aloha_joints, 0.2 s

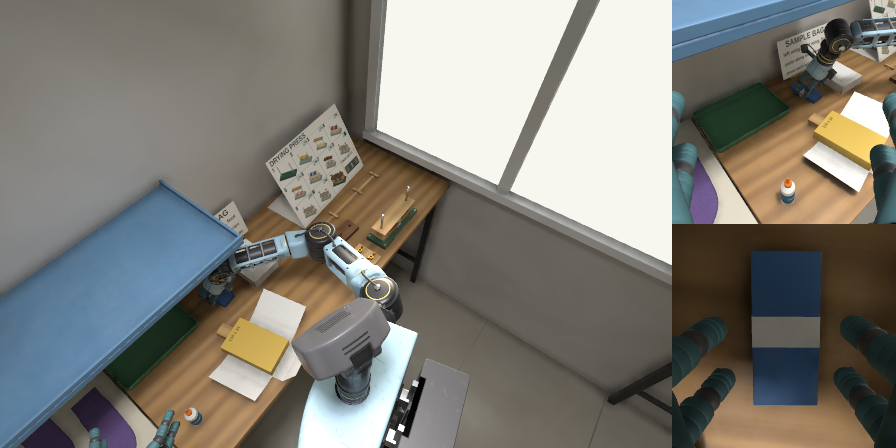R joints 75 37 -82 78 -117 74 -40, 621 -205 47, 33 -4 -94, -10 -99 1, 66, tips 19 -41 131, 19 41 131, -19 41 131, -19 -41 131. L joints 15 56 36 132 -71 80 -98, 394 239 403, 58 -75 -32, -79 -61 -1, 112, tips 19 66 131, 19 -66 131, -19 -66 131, -19 66 131. Torso joints 651. Base. Camera -26 231 1231, 26 -56 -78, -91 -41 -1
[0.263, 0.979, 0.627, 2.300, -1.231, 1.392, -1.709, 1.00, 0.019, 0.066, 0.131, 0.019, -0.066, 0.131, -0.019, -0.066, 0.131, -0.019, 0.066, 0.131, 1.304, 0.637, -1.428, 1.368, -2.041, 1.285, -0.701, 0.59, 0.019, -0.041, 0.131, 0.019, 0.041, 0.131, -0.019, 0.041, 0.131, -0.019, -0.041, 0.131, 0.651, 0.000, 0.000, 0.000]

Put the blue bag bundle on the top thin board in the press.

[0.263, 0.979, 0.626, 2.299, -1.231, 1.392, -1.711, 1.00, 0.019, 0.066, 0.131, 0.019, -0.066, 0.131, -0.019, -0.066, 0.131, -0.019, 0.066, 0.131, 1.302, 0.630, -1.427, 1.358, -2.045, 1.279, -0.690, 0.59, 0.019, -0.041, 0.131, 0.019, 0.041, 0.131, -0.019, 0.041, 0.131, -0.019, -0.041, 0.131, 0.651, 0.000, 0.000, 0.000]
